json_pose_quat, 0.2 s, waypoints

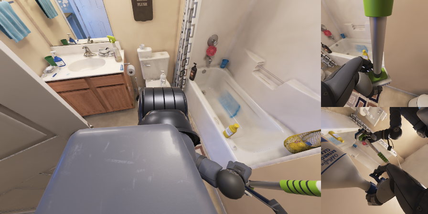R 450 -191 1134, 95 31 0, -31 95 0, 57, tips 16 11 124, 24 83 125, 8 83 125, -10 43 56, -22 42 51. L 410 79 958, 32 -32 -89, -71 -70 0, 48, tips 15 -15 124, 21 -78 125, 3 -77 125, -13 -77 121, -28 -89 109. Base. Head 86 52. Camera 57 74 1519, 4 62 -79, 100 -7 0
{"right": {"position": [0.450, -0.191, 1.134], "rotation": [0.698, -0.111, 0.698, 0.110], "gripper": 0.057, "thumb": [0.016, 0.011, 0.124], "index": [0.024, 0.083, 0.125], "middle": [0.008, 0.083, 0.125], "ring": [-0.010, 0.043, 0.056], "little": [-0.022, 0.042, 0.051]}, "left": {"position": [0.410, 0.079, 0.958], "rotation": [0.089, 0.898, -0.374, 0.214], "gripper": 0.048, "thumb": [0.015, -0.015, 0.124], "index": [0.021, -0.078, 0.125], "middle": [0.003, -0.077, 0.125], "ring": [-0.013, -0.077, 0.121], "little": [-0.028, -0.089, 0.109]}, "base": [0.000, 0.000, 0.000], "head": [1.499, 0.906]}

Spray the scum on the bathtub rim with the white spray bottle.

{"right": {"position": [0.449, -0.191, 1.136], "rotation": [0.698, -0.113, 0.698, 0.109], "gripper": 0.042, "thumb": [0.011, 0.021, 0.123], "index": [0.023, 0.076, 0.125], "middle": [0.008, 0.082, 0.125], "ring": [-0.011, 0.042, 0.056], "little": [-0.021, 0.041, 0.051]}, "left": {"position": [0.409, 0.079, 0.959], "rotation": [0.089, 0.898, -0.374, 0.215], "gripper": 0.034, "thumb": [0.017, -0.051, 0.114], "index": [0.020, -0.057, 0.121], "middle": [0.005, -0.065, 0.122], "ring": [-0.012, -0.074, 0.122]}, "base": [0.000, 0.000, 0.134]}
